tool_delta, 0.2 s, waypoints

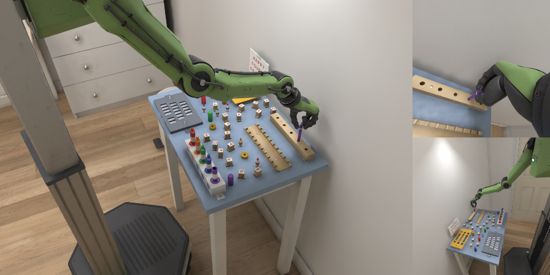R 283 821 916, 0 100 0, 98 0 21, 11, tips 15 34 124, 23 59 126, 6 60 125, -10 40 66. Base. Camera 927, -3 69 73, 100 4 0

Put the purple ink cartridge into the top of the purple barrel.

R500500504500499500492t500503500i500494500m500495500r500500500
